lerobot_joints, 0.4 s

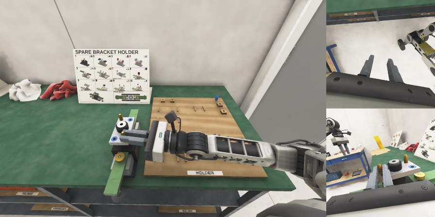R joints 23 50 -56 127 -148 4 14, 379 -3 952, 47 88 1, 88 -47 0, 12. L joints 132 100 -115 120 -88 108 -16, 290 436 978, -1 0 -100, -62 -79 0, 36. Torso joints 377. Base. Head -20 40. Camera 119 -29 1259, 72 -26 -64, -34 -94 0
{"right_j1.pos": 22.6, "right_j2.pos": 49.6, "right_j3.pos": -56.1, "right_j4.pos": 127.3, "right_j5.pos": -148.4, "right_j6.pos": 3.5, "right_j7.pos": 13.9, "right_grip.pos": 11, "left_j1.pos": 131.8, "left_j2.pos": 100.2, "left_j3.pos": -115.2, "left_j4.pos": 120.0, "left_j5.pos": -87.7, "left_j6.pos": 107.7, "left_j7.pos": -16.4, "left_grip.pos": 33, "t1.pos": 376.8, "forward.pos": 0.0, "left.pos": 0.0, "turn_left.pos": 0.0, "pan.pos": -20.0, "tilt.pos": 40.2}

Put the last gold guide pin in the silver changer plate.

{"right_j1.pos": 21.6, "right_j2.pos": 49.4, "right_j3.pos": -56.1, "right_j4.pos": 126.5, "right_j5.pos": -148.9, "right_j6.pos": 3.5, "right_j7.pos": 13.3, "right_grip.pos": 0, "left_j1.pos": 131.8, "left_j2.pos": 100.1, "left_j3.pos": -115.3, "left_j4.pos": 119.9, "left_j5.pos": -87.7, "left_j6.pos": 107.7, "left_j7.pos": -16.4, "left_grip.pos": 33, "t1.pos": 376.5, "forward.pos": 0.0, "left.pos": -0.1, "turn_left.pos": 0.0, "pan.pos": -20.0, "tilt.pos": 40.2}
